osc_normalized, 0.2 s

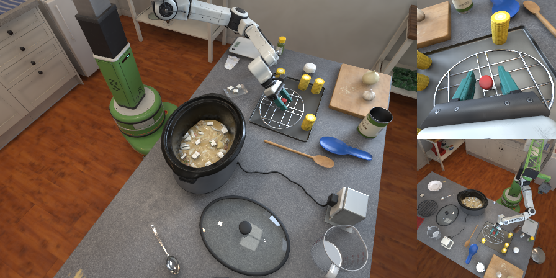R 987 -149 43, 75 -17 -64, -23 -97 0, 52. Base. Camera 916 -1010 886, -21 53 -82, 94 33 -3

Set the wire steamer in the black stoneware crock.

[0.002, 0.001, 0.004, 0.000, 0.000, 0.000, 0.72, 0.000, 0.000, 0.000]
